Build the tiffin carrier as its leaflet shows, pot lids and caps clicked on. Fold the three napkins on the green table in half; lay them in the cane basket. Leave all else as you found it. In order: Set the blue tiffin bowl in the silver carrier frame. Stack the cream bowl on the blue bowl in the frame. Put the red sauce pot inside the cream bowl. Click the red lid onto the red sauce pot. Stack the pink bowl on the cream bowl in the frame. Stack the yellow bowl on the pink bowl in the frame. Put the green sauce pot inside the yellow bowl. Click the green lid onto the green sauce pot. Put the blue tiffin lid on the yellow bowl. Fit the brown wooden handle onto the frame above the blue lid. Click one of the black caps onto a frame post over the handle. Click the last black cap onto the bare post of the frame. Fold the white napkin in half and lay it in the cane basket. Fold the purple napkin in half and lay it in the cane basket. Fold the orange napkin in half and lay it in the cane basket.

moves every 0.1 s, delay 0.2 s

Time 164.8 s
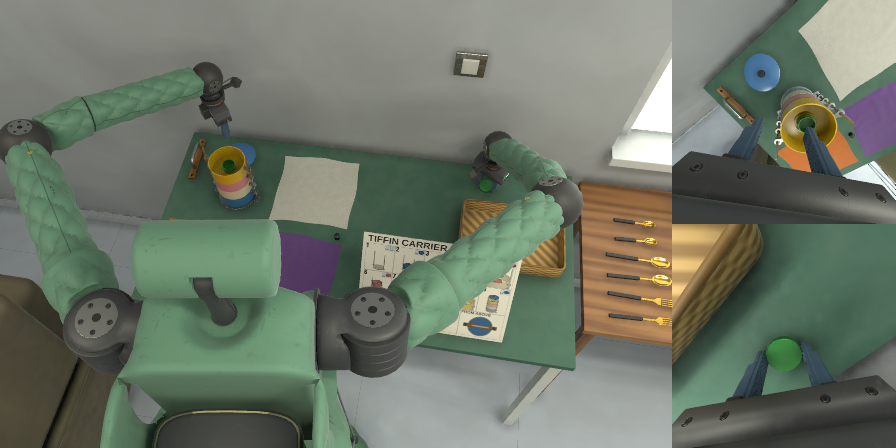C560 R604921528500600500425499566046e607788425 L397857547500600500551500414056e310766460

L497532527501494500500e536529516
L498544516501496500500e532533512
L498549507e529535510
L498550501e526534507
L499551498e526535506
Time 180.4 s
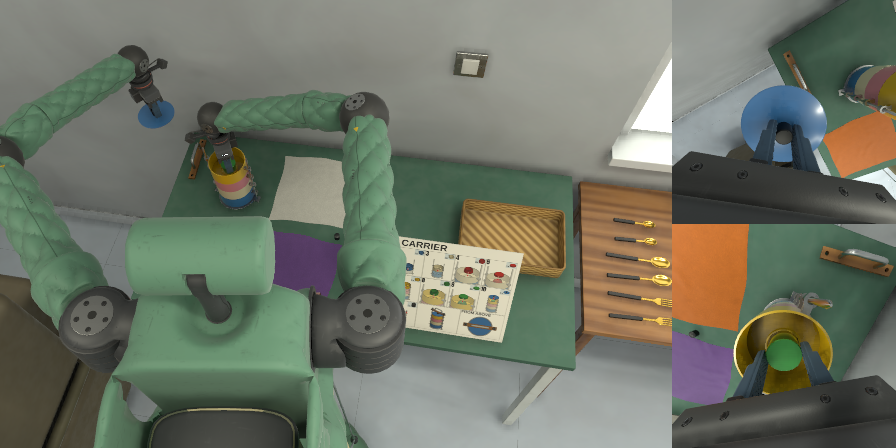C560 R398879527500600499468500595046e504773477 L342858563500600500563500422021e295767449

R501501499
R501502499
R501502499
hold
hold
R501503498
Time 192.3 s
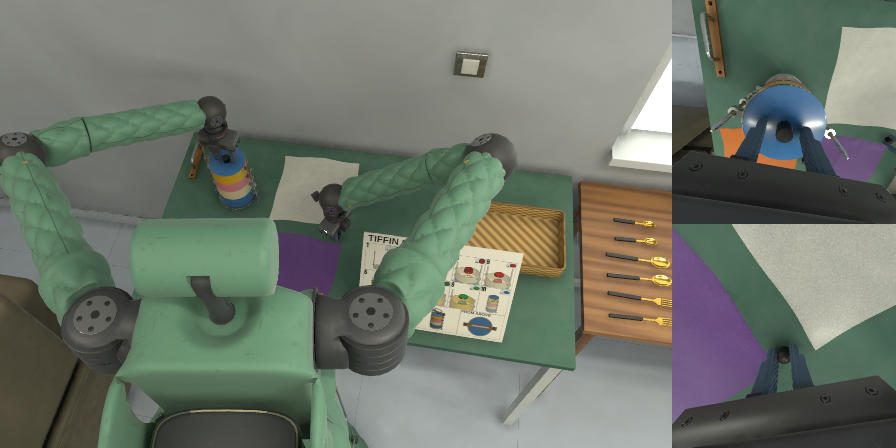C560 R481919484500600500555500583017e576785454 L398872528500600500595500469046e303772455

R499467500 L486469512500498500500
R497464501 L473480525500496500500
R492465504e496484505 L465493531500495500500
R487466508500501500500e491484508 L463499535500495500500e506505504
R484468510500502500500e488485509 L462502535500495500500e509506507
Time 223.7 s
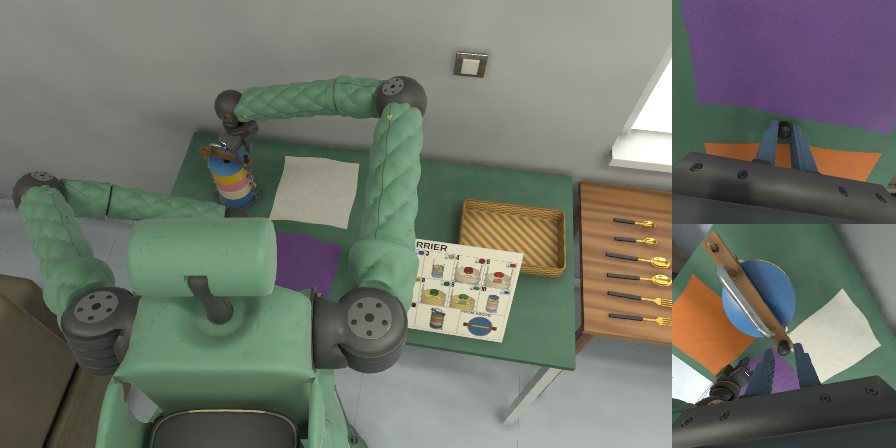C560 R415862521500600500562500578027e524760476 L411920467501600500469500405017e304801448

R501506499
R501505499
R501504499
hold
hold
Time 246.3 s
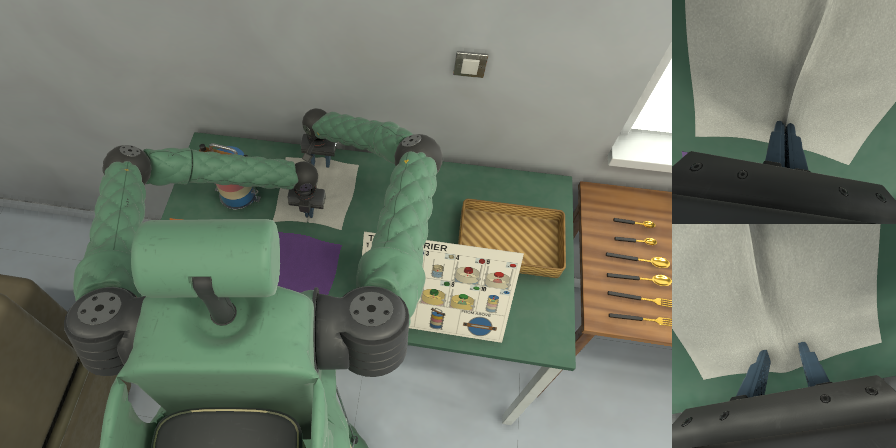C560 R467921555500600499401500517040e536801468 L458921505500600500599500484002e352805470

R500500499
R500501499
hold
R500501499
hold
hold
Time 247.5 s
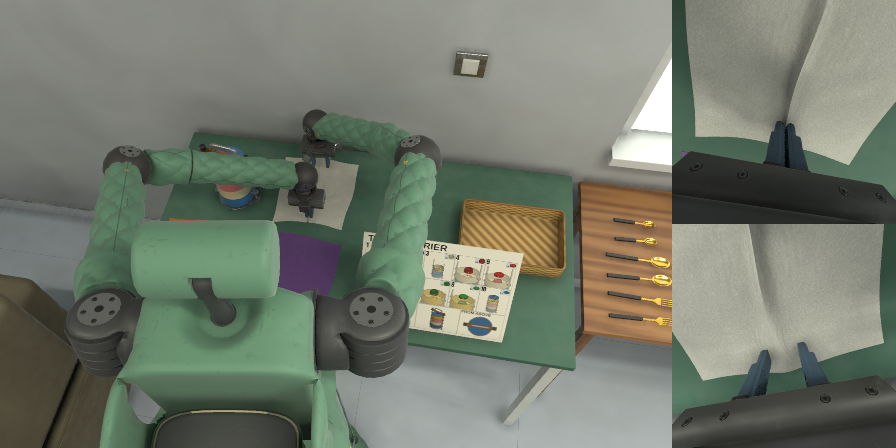C560 R467921555500600500402500517038e535802468 L458921505500600500599500484002e352806470

hold
R499502498500500500497
hold
R500502498500500500497
hold
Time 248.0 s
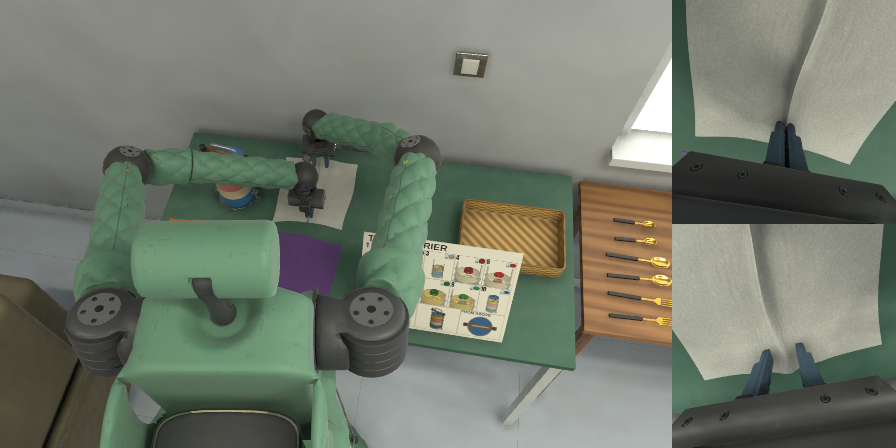C560 R467921555500600500401500517032e535802468 L458921505500600500599500484002e352806470

R500502498500500500497
hold
R500502498500500500497
hold
R500502498500500500497
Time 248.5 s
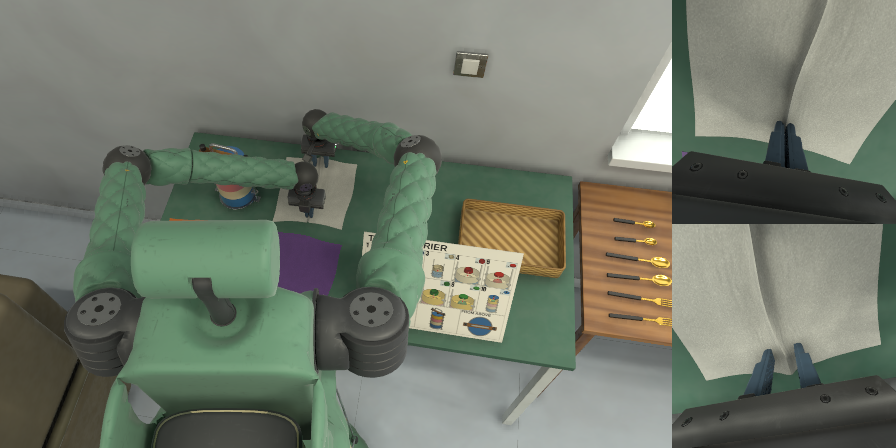C560 R467921555500600500401500517028e535802468 L458921505500600500599500484002e352806470

hold
R499502498500500500497
hold
R500502498500500500497
hold
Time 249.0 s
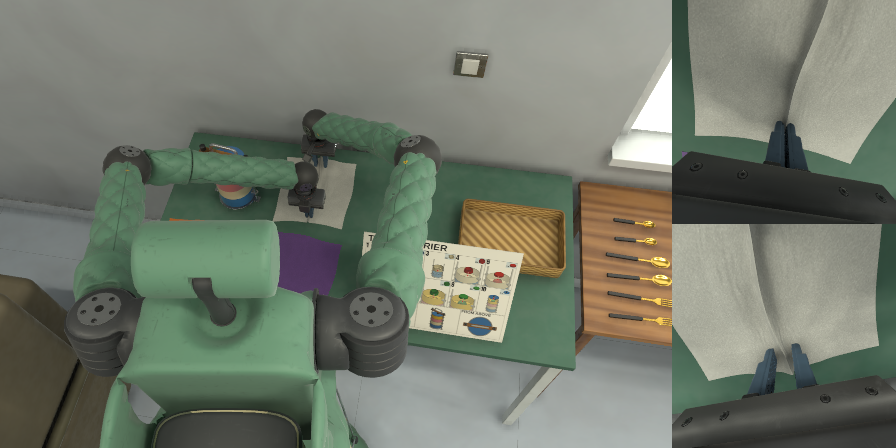C560 R467921555500600500401500517022e535802468 L458921505500600500599500484002e352806470

R500502498500500500497
hold
R500502498500500500497
hold
R499502498500500500497
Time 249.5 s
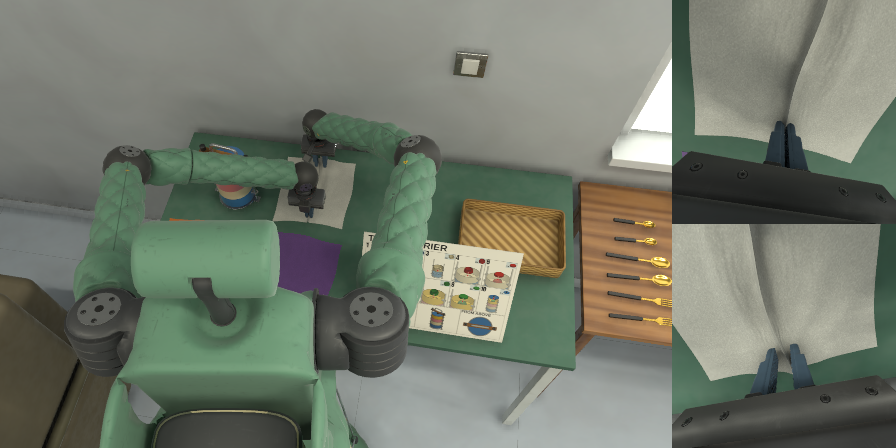C560 R467921555500600500401500517018e535802468 L458921505500600500599500484002e352806470

hold
R500502498500500500497
hold
R500502498500500500497
hold
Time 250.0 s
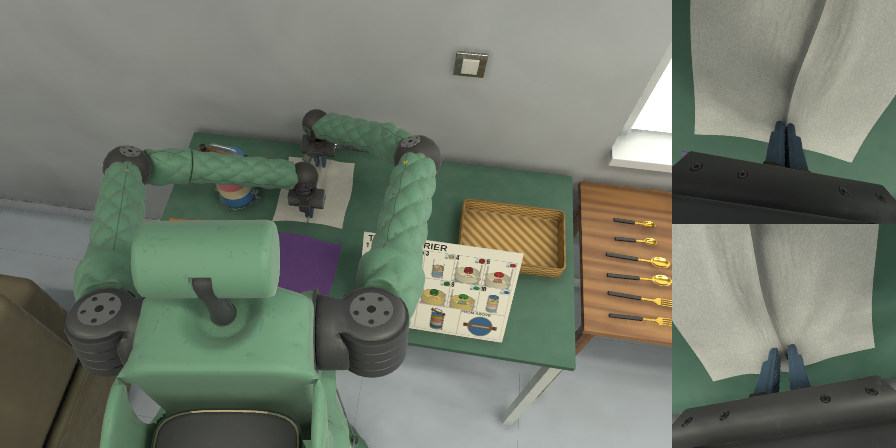C560 R467921555500600500401500517012e535802468 L458921505500600500599500484002e352806470

R499502498500500500497
hold
R500502498500500500497
hold
hold
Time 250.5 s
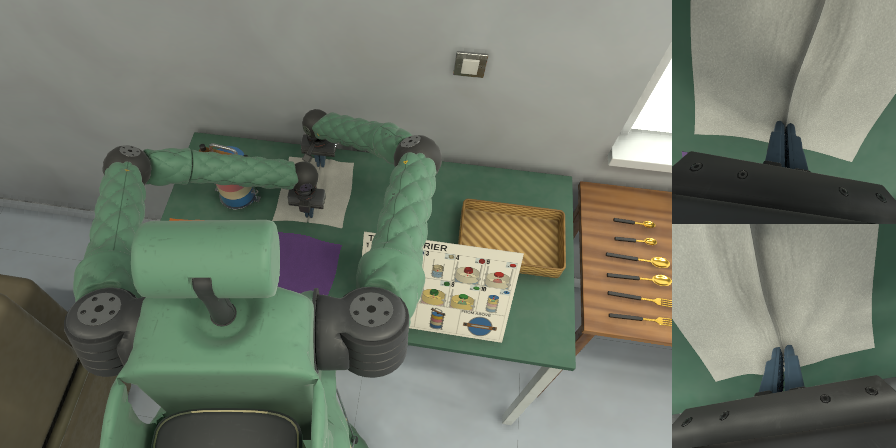C560 R467921555500600500402500517004e535802468 L458921505500600500599500484002e352806470

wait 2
R500498498500500500508 L499496499
R500493498 L499492499
R500486499 L500485499
R500479499 L500480498
R500475498 L500476498
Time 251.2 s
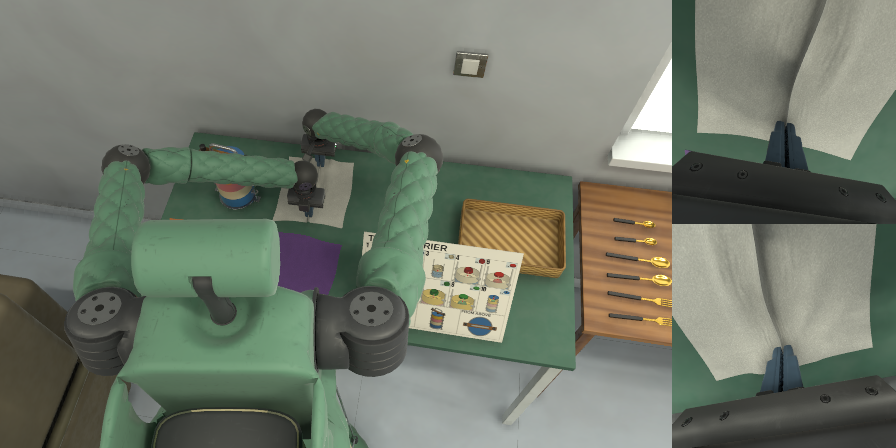C560 R467920555500600500402500517002e536801468 L458920505500600500599500484002e352805470

R499474497 L500474498e500490503
R499472498 L500473499e502488504
R500473499 L500473500
R500473500 L500474499
R499473499 L499474499
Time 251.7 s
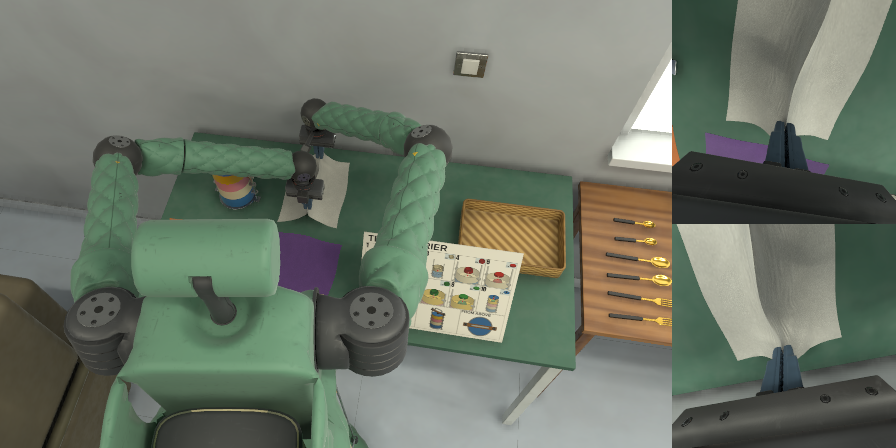C560 R467907555500600500401500517002e541793469 L458907505500600500599500483002e349798471

R499472499e494490504 L499474499
R499472499 L499474499
R500474499 L500475498
R500479498 L500479498e503491503
R500484499 L500484499e503495502
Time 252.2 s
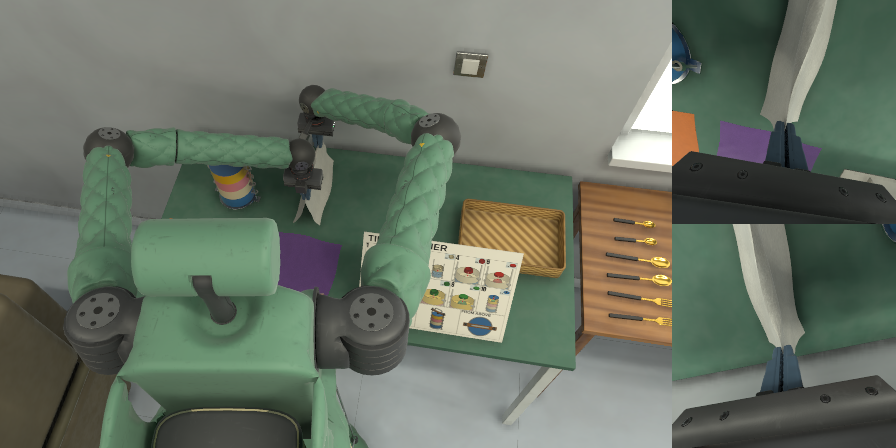C560 R467893555500600500402500517002e545784469 L458893505500600500599500484002e346791472

R499488499 L500489499e502498501
R499493499 L499494499
hold
hold
hold
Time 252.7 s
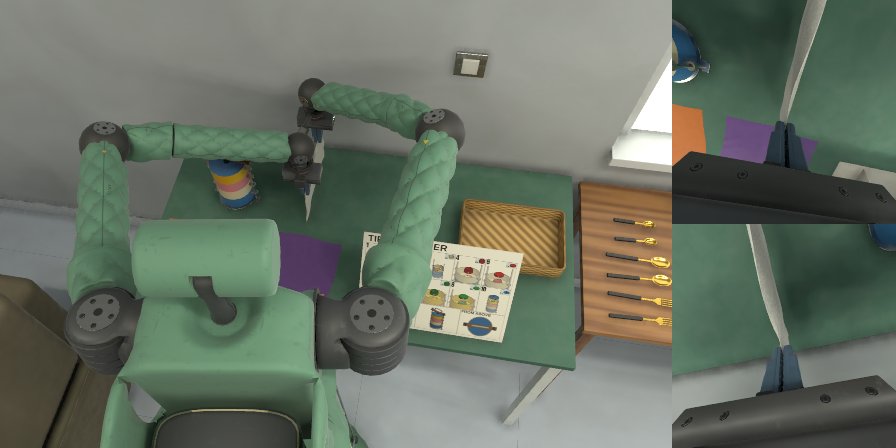C560 R467887555500600500402500517002e547780469 L458887505500600500599500484002e345786473

hold
hold
hold
hold
hold
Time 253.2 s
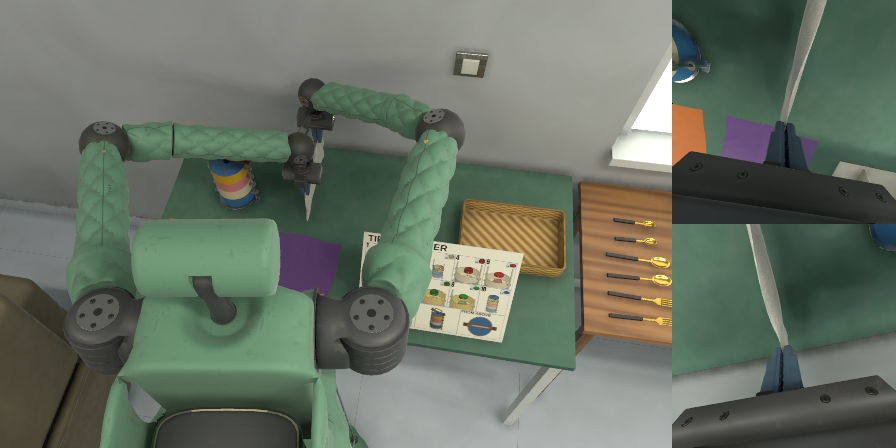C560 R467887555500600500402500517002e547780469 L458887505500600500599500484002e344786473

hold
hold
R502501498 L502501498
R506504498 L506504498
R510507497 L510508497
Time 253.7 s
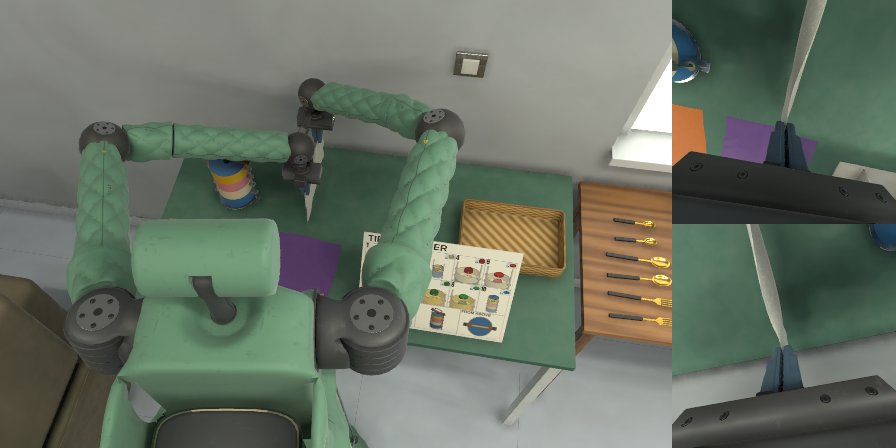C560 R467888555500600500402500517002e547780469 L458887505500600500599500484002e344786473

R513510497 L513511496
R516513496 L516514496
R518515495 L518515496
R519516495 L519516494
R519517495 L518516495501500500500e525515502
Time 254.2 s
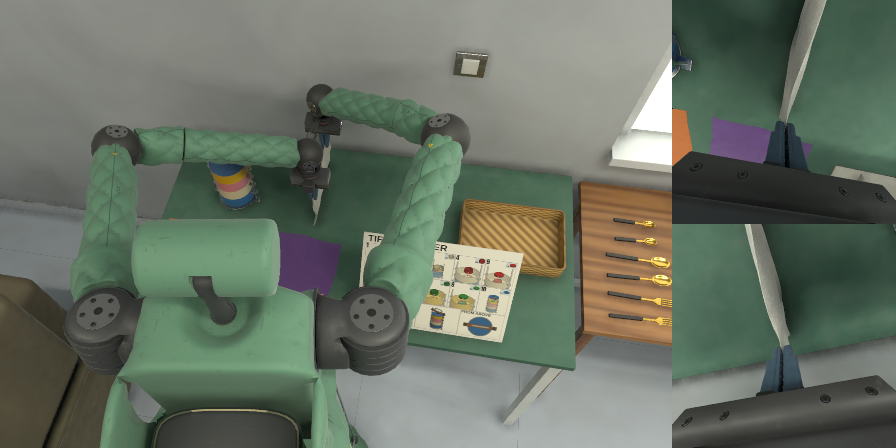C560 R474893554500600500402500517002e550783468 L465894504500600500599500484002e350790473

R518516496 L517516496e526514502
R518515495 L518516495
R518516494 L519516495
R518516495 L518515496
R518516496 L518515495
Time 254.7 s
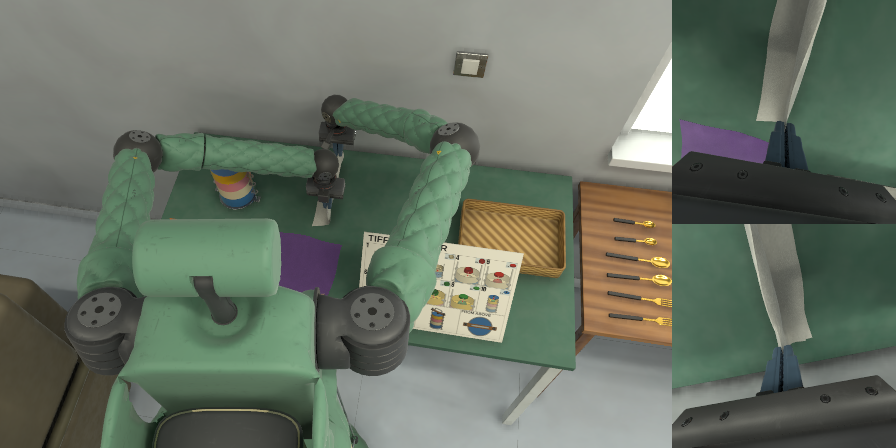C560 R484903552500600500402500517002e555787465 L475903501500600500599500483002e361797474

R518515496 L517516495
R518516495 L518516496
R518515495 L517516496e525515497
R516513496 L516514495e524513497
R514511496 L513511496
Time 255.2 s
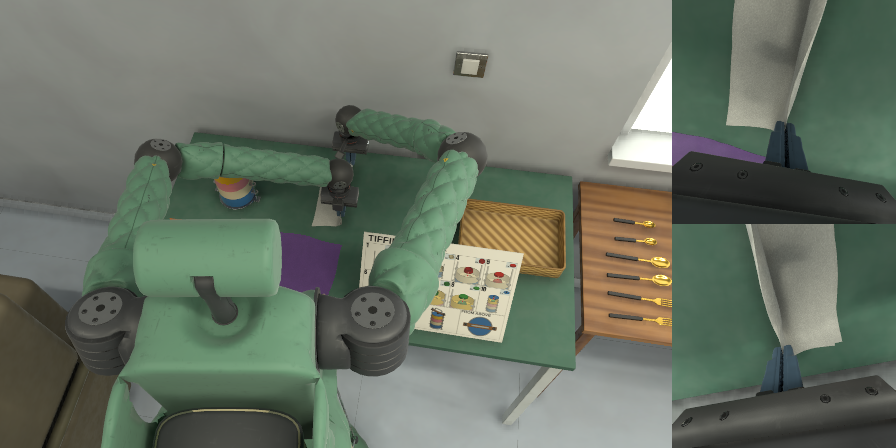C560 R494913550500600500401500517002e560792461 L485913500500600500599500483002e372804473

R510509497 L510509496
R506505498 L506505498
L503501498
hold
L499499499
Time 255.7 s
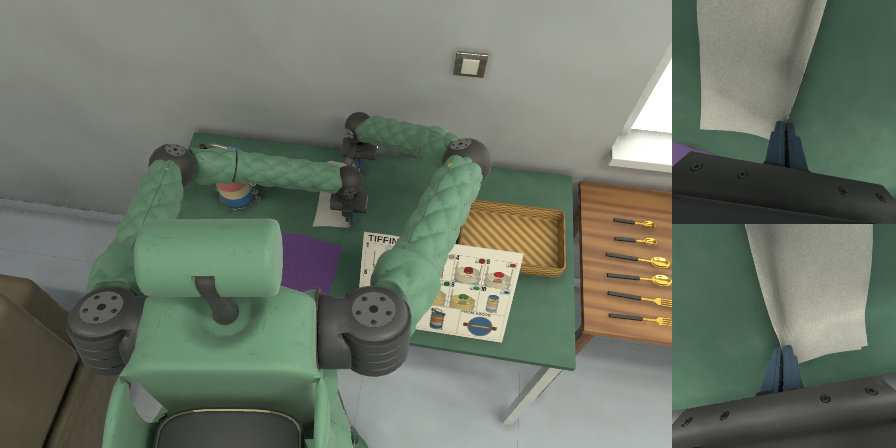C560 R500918549500600500402500517002e563795459 L491918498500600500599500484002e379808472

hold
hold
hold
R499493499 L499493499
R498487499 L498487499
R496480499 L496480500
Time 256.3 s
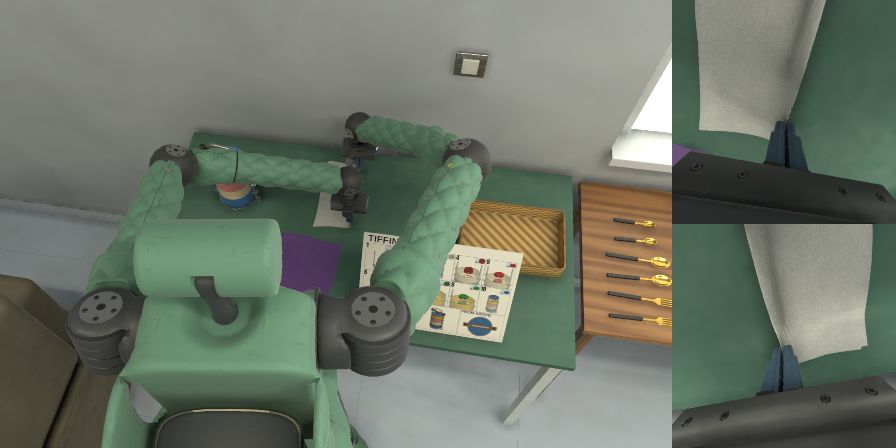C560 R500918549500600500402500517002e563795459 L491919498500600500599500483002e380809472

R495475499 L495475499e498490504
R496469499e495489505 L494469500e496486505
R495466500 L494466500e494485504
R494463500 L494464500e495485504
R494465499 L495465499e496485504
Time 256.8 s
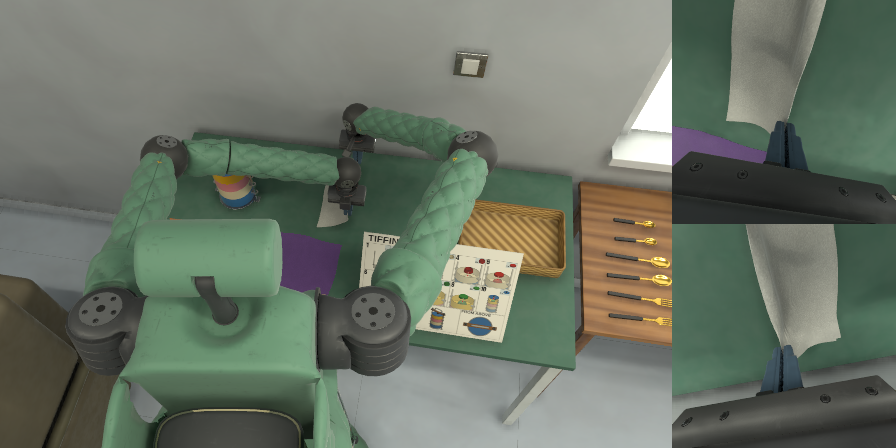C560 R499906549500600500402500517002e565789460 L489906499500600500599500484002e376802474

R495463500 L494464500
R497464499500501500500 L494464500500502500500
R504469493499507500500 L493469496500507500500
R513474489500513500500 L491475494500513500500
R519483485500516500500 L490483493499517500500e495491501
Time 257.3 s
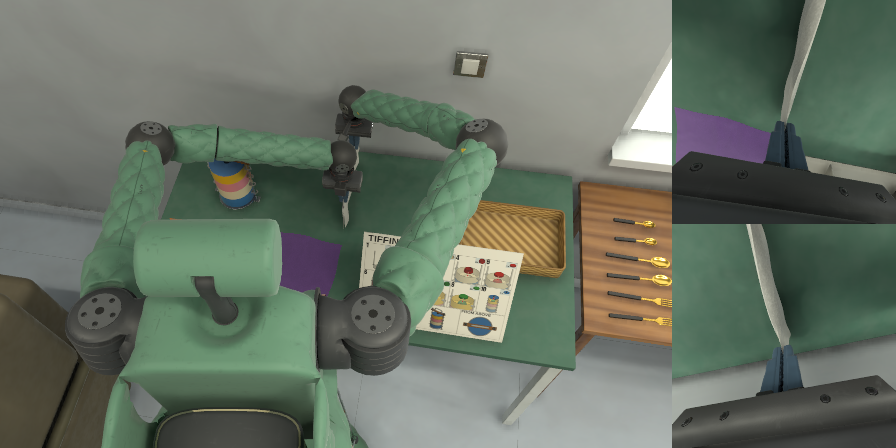C560 R496890549500600500402500518002e569778459 L487890499500600501598500482002e370792476

R523488482500518500500 L492488493500518500500e497492501
R523492480499520500500 L492492494500519500500
R522492480499519500500 L492493494500519500500
R521491479500519500500 L493491497500519500500
R521491477500519500500 L493491497500519500500
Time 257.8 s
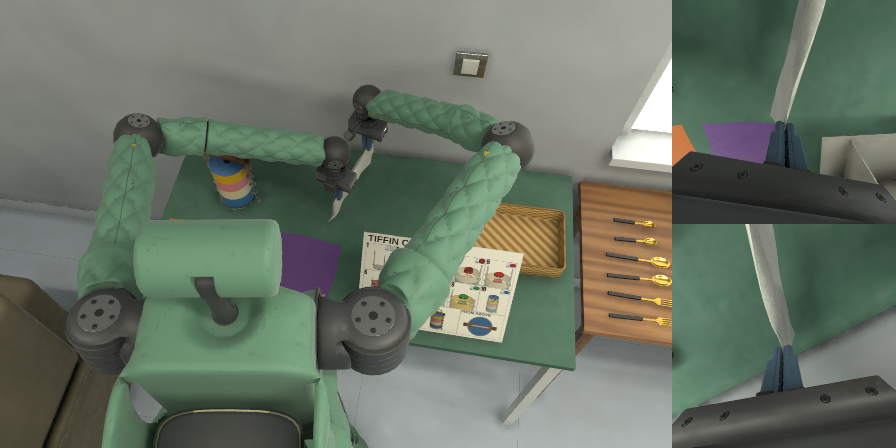C560 R508881540500600500413500549002e581772452 L483881496500600500587500451002e365785477

R519492477500518500500e516497487 L495492497500518500500
R520492475500519500500e515496488 L495492498500519500500
R519491475500519500500 L496491500500519500500
R518492474499519500500 L497493500500519501500e503498501
R516490474499519500500 L498491502500519500500e506493502
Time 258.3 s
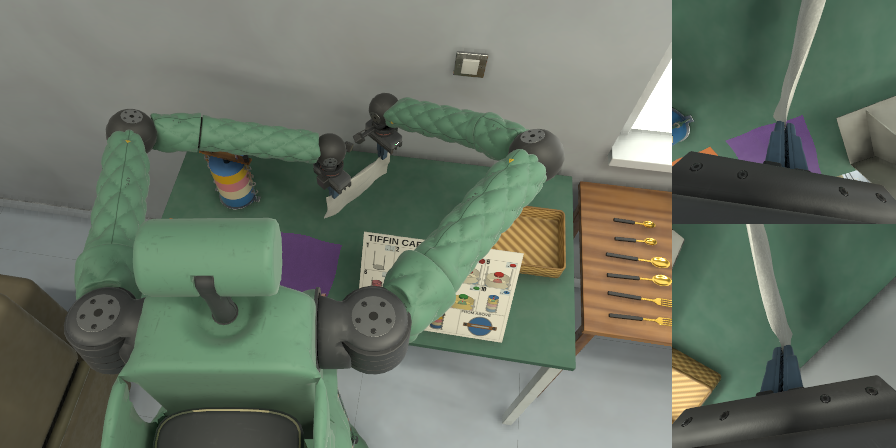C560 R519878528500600500435499576002e594768442 L480878495500600500565500424002e362781477

R515492473500519500500 L499492502500519500500e504497501
R514492472500519499500 L499492502500519500500e505499501
R514491471500519500500 L500491502500519500500
R513492471499519500500 L502491503500519500500
R511492471499519500500 L503492504500519500500
